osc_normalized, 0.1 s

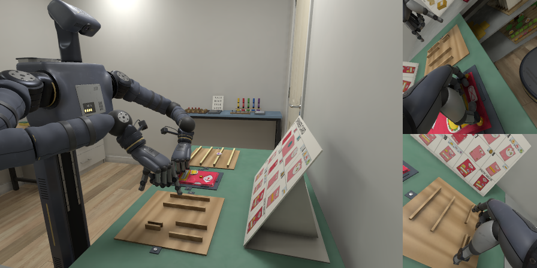R 487 -174 92, 0 0 -100, 100 7 0, 72, tips 15 -12 123, 15 105 124, 6 44 74, -10 40 66, -21 39 60. L 416 108 5, 0 0 -100, -11 99 0, 22, tips 16 -20 107, 17 -72 108, 6 -43 71, -10 -41 63, -21 -40 57. Camera 798 -727 412, -31 92 -24, 95 31 -2

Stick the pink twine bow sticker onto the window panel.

[0.000, 0.000, 0.000, 0.000, 0.000, 0.000, -0.50, 0.000, 0.000, 0.000, 0.000, 0.000, 0.000, 0.000, 0.000, 0.000, 0.000, 0.000, 0.000, 0.000, 0.000, 0.000, 0.001, -0.005, 0.006, 0.000, 0.000, 0.000, 0.60, 0.006, -0.035, 0.000, 0.000, 0.029, -0.002, 0.000, 0.001, 0.017, 0.000, 0.006, 0.018, -0.003, 0.006, 0.014]
